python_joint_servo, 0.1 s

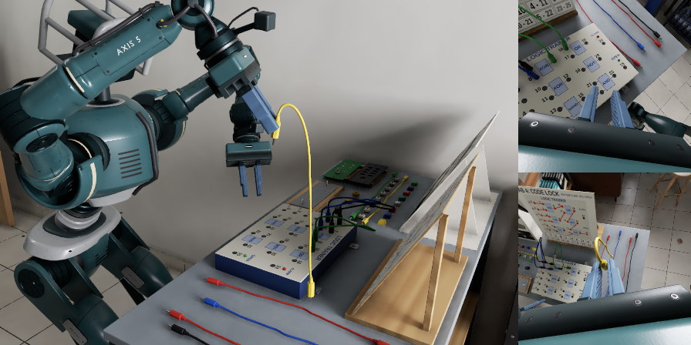R joints 140 45 -104 73 106 -88 19, 547 -301 405, 56 9 -82, 15 -99 0, 11. L joints 128 37 -120 123 100 -31 18, 414 10 145, 29 -58 -76, -90 -43 -2, 22. Torso joints 268. Base. Camera 742 -1000 600, -27 89 -36, 96 30 0
right.servo_j([2.442, 0.788, -1.824, 1.274, 1.848, -1.536, 0.331])
right.gripper.move(0.011)
left.servo_j([2.241, 0.642, -2.095, 2.150, 1.749, -0.549, 0.317])
left.gripper.move(0.022)
torso.move(0.268)
base.move(0.000, 0.000, 0.000)

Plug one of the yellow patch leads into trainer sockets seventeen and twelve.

right.servo_j([2.448, 0.779, -1.797, 1.351, 1.870, -1.532, 0.378])
right.gripper.move(0.000)
left.servo_j([2.241, 0.643, -2.095, 2.150, 1.750, -0.550, 0.316])
